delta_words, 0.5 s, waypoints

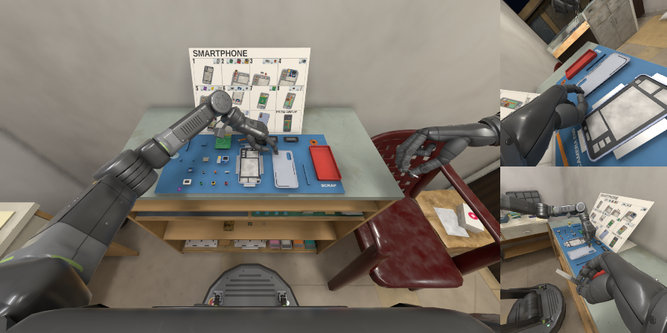R 366 324 241, -44 80 -40, -72 -5 70, 3, tips 14 38 124, 23 55 125, 6 55 125, -10 43 56, -22 41 51. L 33 479 441, 16 99 -1, -98 16 8, 0, tips 32 -78 94, 29 -110 121, 5 -40 64, -10 -37 59, -22 -37 55. Base. Head 0 50. Camera 494, 0 79 61, 100 0 0

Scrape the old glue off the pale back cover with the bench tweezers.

R right 7 down 12 near 13 tipnear 1 cw 4 tipleft 1 close 3t502515495i499492497m500492496r500500500l500500500 L left 1 down 4 tipleft 1t501501500i500505502m500500500r500500500l500500500 B500500500 E499499
